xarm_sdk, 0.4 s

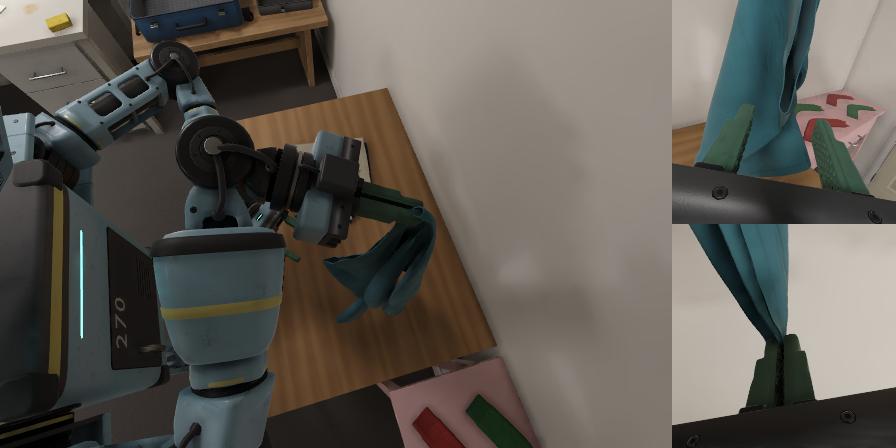R 579 -82 1436, 87 -41 -27, 42 91 0, 3. L 446 15 1112, 69 -73 -4, -73 -69 1, 50. Base. Camera 460 -191 1763, 10 33 -94, 96 -28 0
right.set_servo_cartesian([578.6, -82.5, 1436.3, 179.4, 74.4, 154.5])
right.set_gripper_position(27)
left.set_servo_cartesian([445.5, 14.6, 1111.6, 172.7, -87.5, -39.4])
left.set_gripper_position(388)
base.move(0.0, 0.0, 0.0)

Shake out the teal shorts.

right.set_servo_cartesian([578.2, -82.4, 1437.1, 179.4, 74.6, 154.4])
right.set_gripper_position(40)
left.set_servo_cartesian([453.0, -5.6, 1110.1, 174.8, -86.8, -42.5])
